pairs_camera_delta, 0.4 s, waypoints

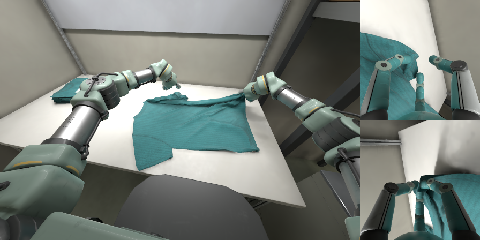R 400 -153 730, 16 -1 99, -62 77 11, 1, tips 0 -10 143, 7 3 142, -8 3 142. L -48 -230 789, 14 0 99, -5 -100 1, 44, tips 0 30 147, 26 -15 147, -26 -15 146. Base. Camera 499, 0 -71 -70

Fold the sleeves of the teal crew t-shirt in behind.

R: position x=+0 y=+0 z=+0 grip=+21 thumb thumb_x=+0 thumb_y=+22 thumb_z=-14 index index_x=-28 index_y=-15 index_z=-24 middle middle_x=+26 middle_y=-14 middle_z=-22 | L: position x=+2 y=+7 z=+3 rotation rx=-1.2 ry=-0.1 rz=+0.4 grip=+1 thumb thumb_x=+0 thumb_y=+0 thumb_z=+0 index index_x=+0 index_y=+0 index_z=+0 middle middle_x=+0 middle_y=+0 middle_z=+0 | base forward=+0 left=+0 turn_left=+0.0
